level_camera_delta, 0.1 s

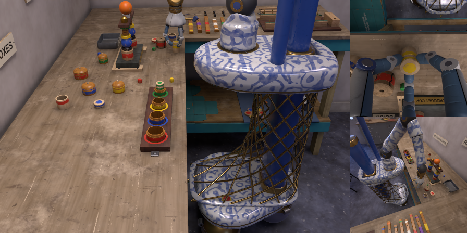R -9 632 1592, -1 100 0, -52 -1 -85, 26, tips 0 -19 144, 19 12 145, -18 12 144. Base. Camera 1517, -1 55 83, 100 2 0

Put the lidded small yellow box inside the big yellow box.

R500506499500500499501t500532478i458475463m540476464 B500500500
